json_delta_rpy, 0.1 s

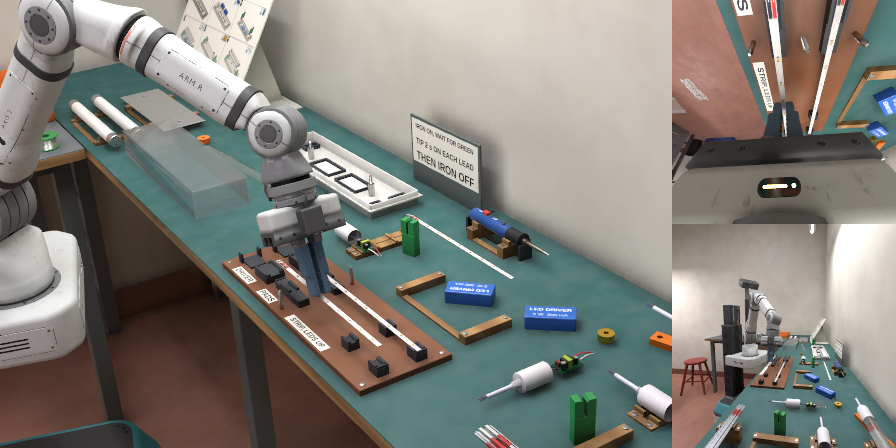R 528 -438 68, 10 -37 -92, 96 28 -1, 6. Base. Camera 316 -1664 761, 18 88 -43, 97 -23 -8

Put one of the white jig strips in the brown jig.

{"arm": {"position": {"x": -0.1, "y": -0.1, "z": -4.9}, "grip": 0.00}}
